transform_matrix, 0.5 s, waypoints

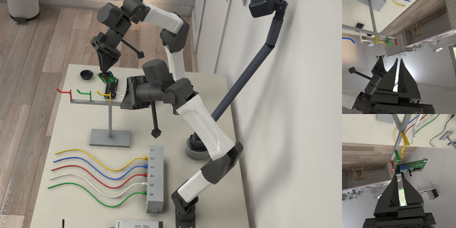R 380 -81 331, 51 42 -75, -48 86 16, 13. L 296 136 364, 69 -48 -54, 70 62 36, 8. Camera 255 1144 1360, -8 -70 -71, -100 1 10
right matrix: -0.714 -0.482 0.509 0.380 -0.281 0.862 0.422 -0.081 -0.642 0.158 -0.751 0.331; gripper: 0.013
left matrix: -0.162 0.701 0.695 0.296 0.625 0.617 -0.477 0.136 -0.763 0.357 -0.538 0.364; gripper: 0.008

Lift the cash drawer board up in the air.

right matrix: -0.690 -0.529 0.494 0.346 -0.300 0.830 0.470 -0.004 -0.659 0.176 -0.731 0.318; gripper: 0.003
left matrix: -0.147 0.790 0.595 0.299 0.670 0.522 -0.528 0.081 -0.728 0.321 -0.606 0.389
